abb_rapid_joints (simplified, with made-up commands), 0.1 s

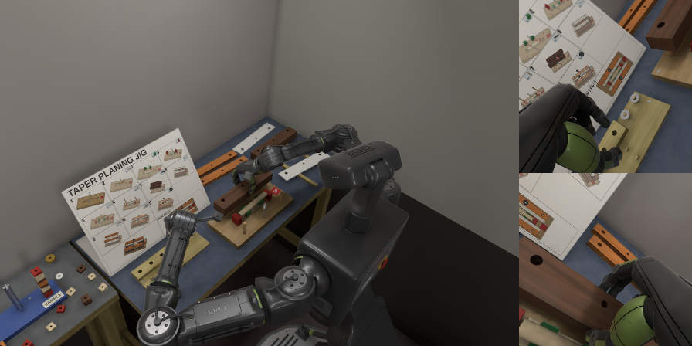R joints 83 40 -85 114 50 -83 76, 501 -119 114, -1 0 -100, 100 -1 -1, 47, tips 15 14 125, 24 76 125, 6 76 125, -10 43 56, -22 41 51. L joints 84 63 -82 119 72 -60 29, 470 198 138, 0 0 -100, -87 50 -1, 17, tips 15 -25 124, 15 -68 125, 6 -44 75, -10 -40 66, -22 -39 60. Torso joints 429. Base. Camera -189 710 1204, 44 -58 -68, -75 -65 7
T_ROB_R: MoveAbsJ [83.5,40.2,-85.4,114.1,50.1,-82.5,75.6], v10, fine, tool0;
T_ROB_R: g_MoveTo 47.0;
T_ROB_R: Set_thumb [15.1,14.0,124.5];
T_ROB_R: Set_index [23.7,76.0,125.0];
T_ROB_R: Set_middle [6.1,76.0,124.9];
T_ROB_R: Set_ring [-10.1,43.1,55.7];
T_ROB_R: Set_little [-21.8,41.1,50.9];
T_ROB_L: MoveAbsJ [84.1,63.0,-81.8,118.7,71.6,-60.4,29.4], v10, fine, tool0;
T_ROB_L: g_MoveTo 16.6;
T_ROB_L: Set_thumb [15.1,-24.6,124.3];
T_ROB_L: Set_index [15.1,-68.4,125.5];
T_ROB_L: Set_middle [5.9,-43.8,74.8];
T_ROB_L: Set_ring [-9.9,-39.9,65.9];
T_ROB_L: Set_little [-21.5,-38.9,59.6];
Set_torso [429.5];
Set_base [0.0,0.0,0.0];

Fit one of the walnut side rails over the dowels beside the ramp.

T_ROB_R: MoveAbsJ [82.9,40.1,-85.7,113.8,49.5,-82.1,75.7], v30, fine, tool0;
T_ROB_R: g_MoveTo 32.5;
T_ROB_R: Set_thumb [18.1,48.7,115.3];
T_ROB_R: Set_index [21.6,58.9,121.4];
T_ROB_R: Set_middle [5.5,60.0,119.9];
T_ROB_R: Set_ring [-10.3,43.4,55.6];
T_ROB_R: Set_little [-21.4,41.1,50.8];
T_ROB_L: MoveAbsJ [84.1,63.0,-81.8,118.5,71.7,-60.4,29.3], v10, fine, tool0;
T_ROB_L: Set_thumb [15.1,-24.5,124.3];
T_ROB_L: Set_index [15.1,-69.0,125.2];
T_ROB_L: Set_middle [5.8,-43.7,74.5];
T_ROB_L: Set_ring [-10.0,-40.0,65.5];
T_ROB_L: Set_little [-21.3,-38.8,59.7];
Set_base [-0.1,0.0,0.0];
